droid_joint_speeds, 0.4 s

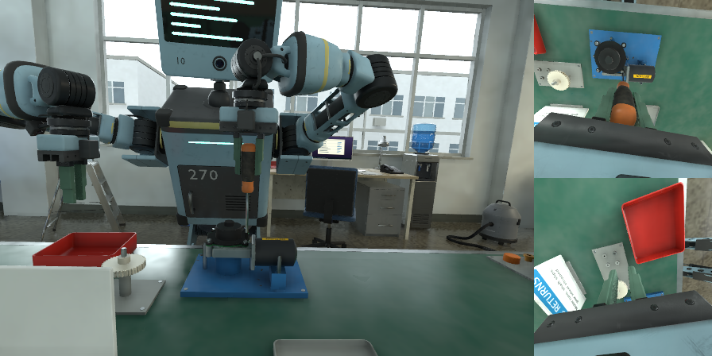R joints 137 55 -95 118 -77 94 -26, 441 -250 187, 1 0 -100, -100 2 -1, 19. L joints 150 29 -100 107 117 -88 65, 442 99 254, 0 0 -100, 16 99 0, 29. Torso joints 375. Base. Camera 995 107 318, -99 6 -15, 5 100 4

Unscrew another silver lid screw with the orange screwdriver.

[0.00, 0.00, 0.00, 0.00, 0.00, 0.00, 0.00, 0.83, -0.24, 0.01, 0.28, -0.02, -0.15, -0.20, -2.12, 1.00, 0.001, 0.000, 0.000, 0.000]
